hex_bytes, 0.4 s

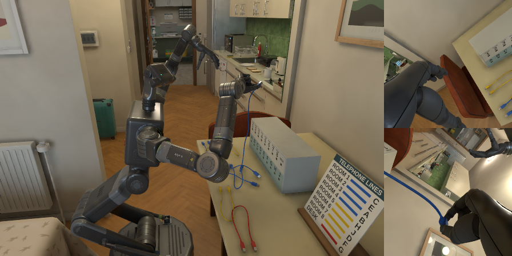R 284 300 1138, 93 5 37, -37 0 93, 0, tips 15 38 124, 16 58 125, 6 45 63, -10 43 56, -22 42 51. L 86 291 1541, 0 100 0, -99 0 -11, 96, tips 15 12 123, 21 -106 124, 4 -106 125, -13 -107 122, -28 -104 102. Base. Camera 1557, -1 40 92, 100 2 0

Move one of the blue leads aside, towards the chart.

76C8017FB81C804801FF68008008008008008008008008008008008008008008007FE7F9803800800800000800800800800800800800800800800800800800800800800800800
